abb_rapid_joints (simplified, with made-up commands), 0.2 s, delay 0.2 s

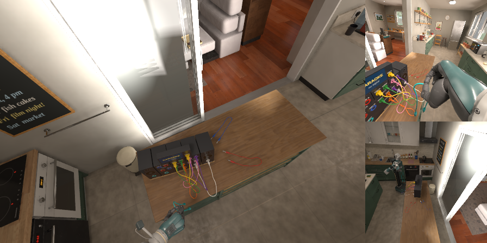R joints 113 73 -67 103 -124 92 -97, 544 -409 1335, 60 11 -79, 50 -82 27, 0, tips 18 38 107, 19 51 108, 7 45 65, -10 42 58, -21 41 53. Torso joints 687. Base. Camera 506 -573 2213, 49 22 -84, 18 -97 -14
MoveAbsJ [112.7,72.6,-67.3,102.7,-124.0,92.5,-97.2], v10, fine, tool0;
g_MoveTo 0.0;
Set_thumb [17.8,37.6,106.6];
Set_index [19.1,50.8,108.4];
Set_middle [6.9,44.7,64.9];
Set_ring [-9.9,42.2,57.9];
Set_little [-21.3,40.6,52.7];
Set_torso [687.3];
Set_base [0.0,0.0,0.0];

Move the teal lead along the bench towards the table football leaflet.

MoveAbsJ [112.7,72.8,-67.3,102.7,-123.9,92.4,-97.3], v60, fine, tool0;
Set_thumb [17.9,41.7,104.5];
Set_index [20.4,45.3,104.7];
Set_middle [6.9,44.8,65.1];
Set_ring [-10.0,42.5,57.8];
Set_little [-20.9,40.6,52.7];
Set_base [-1.0,39.9,-1.7];
